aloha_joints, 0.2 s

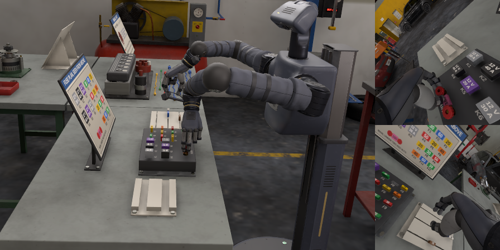R joints 96 78 -86 126 -113 74 -125, 481 -319 983, 0 0 -100, 100 -7 0, 23, tips 14 28 124, 24 66 125, 6 65 125, -10 40 66, -22 39 60. L joints 103 5 -114 96 96 -103 170, 459 55 882, -1 0 -100, -10 -99 0, 20, tips 15 -30 125, 24 -65 126, 6 -65 125, -10 -40 66, -21 -39 60. Torso joints 630. Base. Camera 657 1616 1554, -12 -93 -35, -99 11 5
[1.806, 0.088, -1.993, 1.679, 1.677, -1.793, 2.974, 0.21, 0.015, -0.030, 0.125, 0.024, -0.065, 0.126, 0.006, -0.065, 0.125, -0.010, -0.040, 0.066, -0.021, -0.039, 0.060, 1.670, 1.366, -1.506, 2.204, -1.976, 1.298, -2.181, 0.24, 0.014, 0.028, 0.124, 0.024, 0.066, 0.125, 0.006, 0.065, 0.125, -0.010, 0.040, 0.066, -0.022, 0.039, 0.060, 0.630, 0.000, 0.000, 0.000]

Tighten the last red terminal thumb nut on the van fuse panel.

[1.985, -0.032, -2.219, 1.613, 1.953, -1.590, 3.002, 0.16, 0.015, -0.031, 0.124, 0.023, -0.061, 0.125, 0.006, -0.061, 0.125, -0.010, -0.040, 0.066, -0.021, -0.040, 0.059, 1.670, 1.365, -1.506, 2.203, -1.976, 1.298, -2.181, 0.23, 0.015, 0.028, 0.124, 0.024, 0.066, 0.125, 0.006, 0.065, 0.125, -0.010, 0.040, 0.066, -0.022, 0.039, 0.059, 0.629, 0.000, 0.000, 0.000]
